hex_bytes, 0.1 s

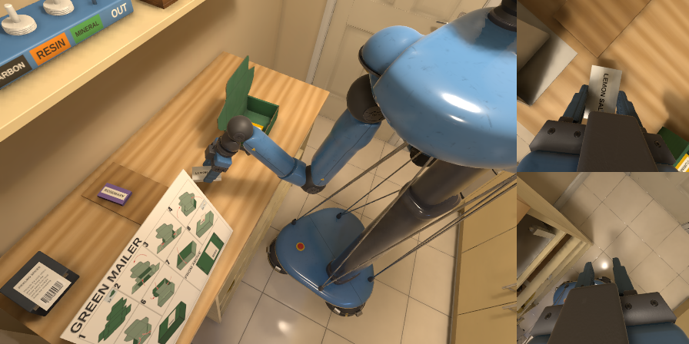R 606 898 1052, -18 91 38, 89 -1 45, 36. L -98 789 541, -44 89 -7, -15 0 99, 54. Base. Camera 889, 7 82 57, 100 -9 0

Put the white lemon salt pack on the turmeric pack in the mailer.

8008008008008008009CE74790976D7838158DE740800800800
